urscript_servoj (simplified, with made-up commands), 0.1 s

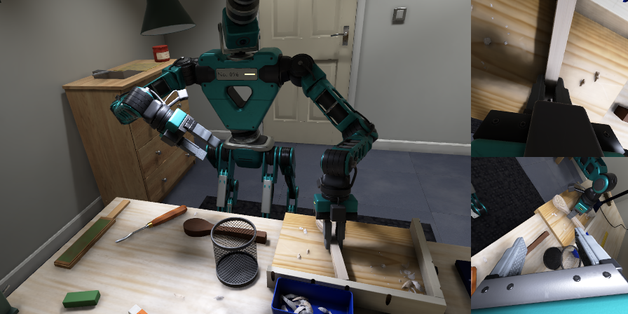R joints 76 21 -61 78 -71 78 -107, 491 35 257, -17 74 -65, 41 66 63, 82. L joints 38 44 -29 84 46 -89 28, 538 371 42, 25 4 -97, 21 -98 2, 19. Torso joints 143. Camera 1149 351 608, -83 -30 -47, -30 95 -8
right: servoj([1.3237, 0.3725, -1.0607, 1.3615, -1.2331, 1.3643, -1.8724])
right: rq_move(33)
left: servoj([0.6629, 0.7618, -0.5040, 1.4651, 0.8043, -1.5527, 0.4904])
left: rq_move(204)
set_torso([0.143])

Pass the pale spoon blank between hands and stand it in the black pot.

right: servoj([1.2903, 0.3910, -1.0319, 1.3679, -1.2080, 1.3352, -1.8823])
left: servoj([0.6866, 0.7628, -0.4696, 1.4843, 0.8518, -1.6150, 0.5274])
left: rq_move(254)
